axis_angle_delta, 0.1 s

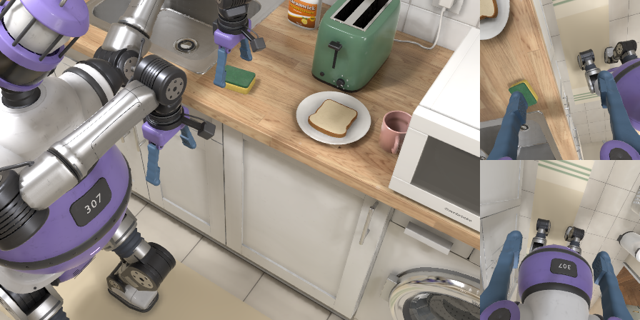R 370 72 1144, 0 0 -100, 0 -100 0, 100. L 300 389 1126, 1 -1 -100, 2 -100 1, 100. Camera 885 -450 1985, -36 54 -76, 83 56 0

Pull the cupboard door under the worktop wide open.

right position: 0.0 0.0 0.0
left position: 0.3 1.5 -0.6; rotation: -0.17 -0.25 0.95 4.2
